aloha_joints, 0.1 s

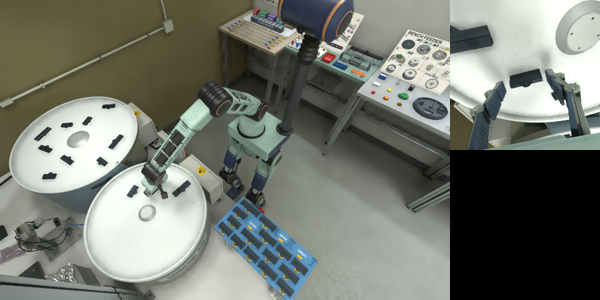R joints -9 42 -18 93 -13 44 -90, 575 -135 41, 3 -36 -93, 100 9 0, 79. Torso joints 424. Base. Camera 657 446 1011, -40 -41 -82, -70 72 -3
[-0.154, 0.731, -0.307, 1.619, -0.232, 0.770, -1.569, 0.57, 0.424, 0.000, 0.000, 0.000]

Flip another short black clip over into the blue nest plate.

[-0.400, 0.816, -0.487, 1.650, -0.375, 0.754, -1.329, 0.57, 0.424, 0.000, 0.000, 0.000]
